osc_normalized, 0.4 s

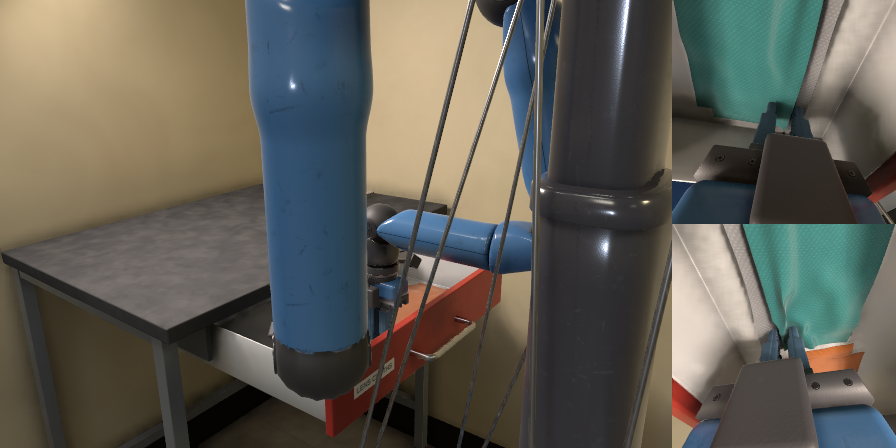R 301 -201 687, 0 0 -100, 100 0 0, 15. L 302 -8 688, 0 0 -100, -100 0 0, 24. Base. Camera -261 596 1210, 61 -74 -29, -77 -63 -3

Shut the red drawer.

[0.001, 0.000, 0.010, 0.000, 0.000, 0.000, 0.41, 0.000, 0.000, 0.010, 0.000, 0.000, 0.000, 0.49, 0.000, 0.000, 0.000]
